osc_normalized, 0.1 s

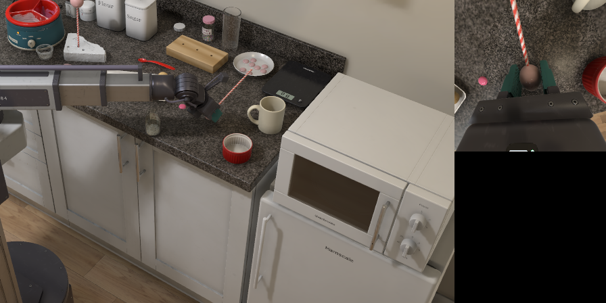R 514 -519 55, 56 -14 -81, -24 -97 0, 35. Base. Camera -852 -1337 1359, 64 36 -68, 53 -85 6

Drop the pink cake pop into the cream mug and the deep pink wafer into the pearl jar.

[0.023, -0.038, 0.042, -0.025, -0.084, -0.035, 0.27, 0.000, 0.000, 0.000]
